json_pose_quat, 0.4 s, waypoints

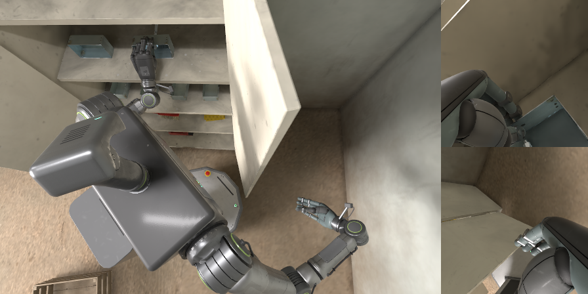R 410 -370 881, -54 81 -22, 43 5 -90, 114, tips 18 -13 147, 25 124 148, 5 125 149, -15 125 145, -33 123 122. L 363 568 1196, 64 76 -7, -6 -5 -100, 0, tips 18 -48 148, 28 -63 149, 7 -63 148, -12 -48 76, -25 -47 69. Camera 182 -205 1994, 12 25 -96, 75 -65 -8
{"right": {"position": [0.410, -0.370, 0.881], "rotation": [0.622, -0.688, -0.368, 0.060], "gripper": 0.114, "thumb": [0.018, -0.013, 0.147], "index": [0.025, 0.124, 0.148], "middle": [0.005, 0.125, 0.149], "ring": [-0.015, 0.125, 0.145], "little": [-0.033, 0.123, 0.122]}, "left": {"position": [0.363, 0.568, 1.196], "rotation": [0.640, -0.686, 0.257, -0.230], "gripper": 0.000, "thumb": [0.018, -0.048, 0.148], "index": [0.028, -0.063, 0.149], "middle": [0.007, -0.063, 0.148], "ring": [-0.012, -0.048, 0.076], "little": [-0.025, -0.047, 0.069]}}

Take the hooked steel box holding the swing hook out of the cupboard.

{"left": {"position": [0.360, 0.564, 1.208], "thumb": [0.020, -0.070, 0.138], "index": [0.025, -0.051, 0.144], "middle": [0.006, -0.053, 0.143], "ring": [-0.012, -0.048, 0.071], "little": [-0.025, -0.048, 0.064]}}
